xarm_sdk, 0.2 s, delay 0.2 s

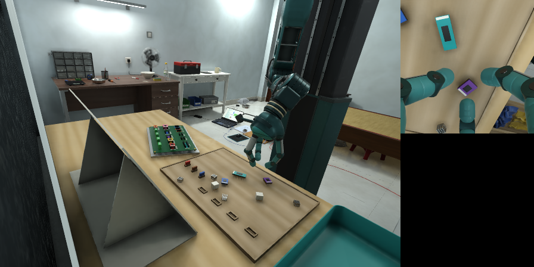R 257 150 76, 1 -1 -100, -100 -3 0, 34, tips 0 -25 153, 22 13 153, -22 13 152. Base. Camera 681 582 400, -40 -83 -39, -91 41 7
arm.set_servo_cartesian([257.0, 150.0, 75.8, -179.7, -0.7, -88.2])
arm.set_gripper_position(198)
arm.move_thumb(0.0, -25.2, 152.9)
arm.move_index(22.2, 12.8, 152.8)
arm.move_middle(-22.2, 12.8, 152.5)
base.move(0.0, 0.0, 0.0)

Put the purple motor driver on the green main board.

arm.set_servo_cartesian([238.0, 179.6, 49.6, -180.3, -0.2, -76.1])
arm.set_gripper_position(197)
arm.move_thumb(0.0, -25.3, 152.9)
arm.move_index(21.6, 12.6, 153.0)
arm.move_middle(-22.5, 12.5, 152.4)
base.move(0.1, 0.0, 0.0)
